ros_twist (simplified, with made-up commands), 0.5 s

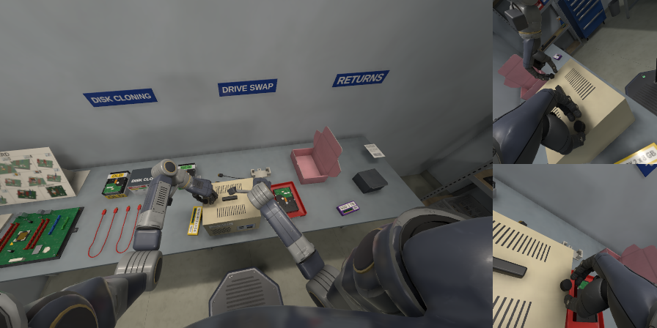R 447 -127 995, -2 -2 -100, 96 -29 -1, 27, tips 15 27 124, 20 72 126, 6 67 125, -10 41 66, -21 40 59. L 456 103 996, 0 1 -100, 20 98 1, 25, tips 14 -26 124, 24 -66 125, 6 -67 125, -10 -41 63, -22 -41 56. Base. Head -10 52. Camera 107 -20 1679, 60 -10 -79, -17 -98 0

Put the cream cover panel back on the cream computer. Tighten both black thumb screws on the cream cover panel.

right_twist: {linear: {x: 0.003, y: 0.000, z: 0.002}, angular: {x: 0.00, y: -0.02, z: 1.43}}
right_gripper: {position: 0.001}
right_thumb: {thumb_x: 0.003, thumb_y: 0.032, thumb_z: -0.011}
right_index: {index_x: -0.003, index_y: -0.002, index_z: -0.003}
right_middle: {middle_x: 0.000, middle_y: -0.014, middle_z: -0.005}
right_ring: {ring_x: 0.000, ring_y: 0.000, ring_z: -0.007}
right_little: {little_x: 0.001, little_y: 0.002, little_z: -0.008}
left_twist: {linear: {x: -0.001, y: 0.001, z: -0.001}, angular: {x: -0.01, y: -0.01, z: 1.42}}
left_gripper: {position: 0.024}
left_thumb: {thumb_x: 0.002, thumb_y: 0.001, thumb_z: 0.000}
left_index: {index_x: 0.000, index_y: -0.002, index_z: 0.002}
left_middle: {middle_x: 0.000, middle_y: 0.000, middle_z: 0.000}
left_ring: {ring_x: 0.000, ring_y: 0.002, ring_z: 0.002}
left_little: {little_x: 0.002, little_y: 0.002, little_z: 0.003}
cmd_vel: {linear: {x: 0.001, y: 0.000}, angular: {z: 0.005}}
head: {pan: 0.00, tilt: 0.00}
